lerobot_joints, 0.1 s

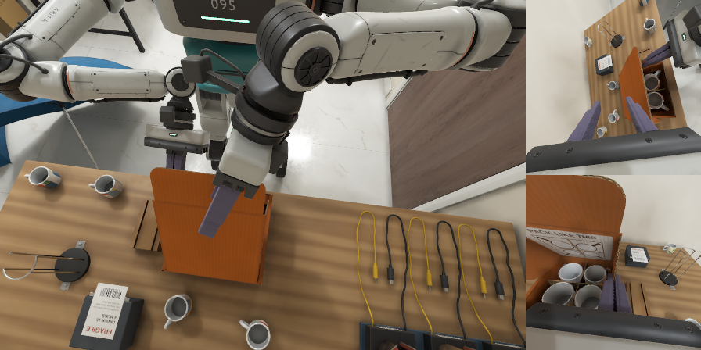R joints 87 28 -104 132 -157 99 110, 493 -91 975, 84 -4 -54, -6 -100 -3, 2. L joints 116 33 -89 95 -82 72 -31, 548 46 1166, 43 -35 -83, -88 2 -47, 60. Torso joints 365. Base. Camera 629 123 1559, -35 -2 -94, -11 99 2
{"right_j1.pos": 87.3, "right_j2.pos": 28.2, "right_j3.pos": -104.4, "right_j4.pos": 131.6, "right_j5.pos": -156.9, "right_j6.pos": 99.0, "right_j7.pos": 109.8, "right_grip.pos": 1, "left_j1.pos": 115.5, "left_j2.pos": 32.7, "left_j3.pos": -88.9, "left_j4.pos": 94.8, "left_j5.pos": -81.9, "left_j6.pos": 72.1, "left_j7.pos": -30.9, "left_grip.pos": 47, "t1.pos": 365.0, "forward.pos": 0.0, "left.pos": 0.0, "turn_left.pos": 0.0}

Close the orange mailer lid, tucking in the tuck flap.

{"right_j1.pos": 87.4, "right_j2.pos": 28.3, "right_j3.pos": -104.1, "right_j4.pos": 131.7, "right_j5.pos": -156.3, "right_j6.pos": 98.7, "right_j7.pos": 109.7, "right_grip.pos": 0, "left_j1.pos": 115.5, "left_j2.pos": 33.2, "left_j3.pos": -88.9, "left_j4.pos": 95.9, "left_j5.pos": -82.1, "left_j6.pos": 71.9, "left_j7.pos": -30.2, "left_grip.pos": 47, "t1.pos": 365.0, "forward.pos": 0.0, "left.pos": 0.0, "turn_left.pos": 0.0}
